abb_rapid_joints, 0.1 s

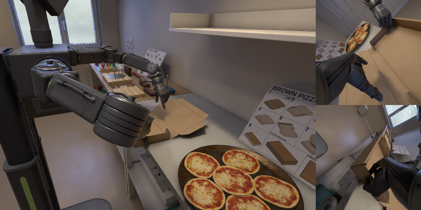R joints 85 68 -120 129 60 -24 -25, 382 -159 888, 34 0 -94, 1 100 0, 0, tips 14 33 90, 17 44 92, 5 38 52, -8 35 47, -19 35 43. L joints 88 30 -102 82 113 -48 -47, 551 41 960, 6 4 -100, -4 100 4, 59, tips 12 11 103, 13 -86 105, 5 -37 62, -8 -33 56, -18 -33 50. Torso joints 759. Base. Camera 132 -840 1380, 38 83 -40, 91 -41 0
T_ROB_R: MoveAbsJ [85.2,67.7,-120.3,129.3,60.1,-23.7,-24.7], vmax, fine, tool0;
T_ROB_R: g_MoveTo 0.0;
T_ROB_R: Set_thumb [14.2,32.7,90.1];
T_ROB_R: Set_index [16.6,44.3,91.8];
T_ROB_R: Set_middle [5.2,37.8,52.1];
T_ROB_R: Set_ring [-8.3,34.8,47.1];
T_ROB_R: Set_little [-18.5,34.8,43.0];
T_ROB_L: MoveAbsJ [88.3,30.1,-101.7,82.5,112.7,-48.2,-47.3], vmax, fine, tool0;
T_ROB_L: g_MoveTo 59.4;
T_ROB_L: Set_thumb [12.3,10.5,103.2];
T_ROB_L: Set_index [13.0,-86.3,104.8];
T_ROB_L: Set_middle [5.2,-36.7,62.4];
T_ROB_L: Set_ring [-8.2,-33.5,55.7];
T_ROB_L: Set_little [-18.3,-32.8,49.6];
Set_torso [759.4];
Set_base [0.0,0.0,0.0];

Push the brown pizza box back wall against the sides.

T_ROB_R: MoveAbsJ [84.6,68.3,-119.9,130.0,57.6,-23.7,-23.5], vmax, fine, tool0;
T_ROB_R: g_MoveTo 0.3;
T_ROB_R: Set_thumb [14.7,39.7,86.1];
T_ROB_R: Set_index [17.4,38.2,88.0];
T_ROB_R: Set_middle [5.2,37.9,52.0];
T_ROB_R: Set_ring [-8.4,35.4,47.2];
T_ROB_R: Set_little [-18.2,34.9,43.0];
T_ROB_L: MoveAbsJ [90.3,31.4,-102.9,83.1,113.8,-47.8,-48.4], vmax, fine, tool0;
T_ROB_L: g_MoveTo 60.4;
T_ROB_L: Set_thumb [12.5,10.6,103.3];
T_ROB_L: Set_index [12.8,-88.8,103.9];
T_ROB_L: Set_middle [5.5,-36.7,62.7];
T_ROB_L: Set_ring [-8.3,-33.5,55.8];
T_ROB_L: Set_little [-18.2,-32.9,49.6];
Set_torso [756.1];
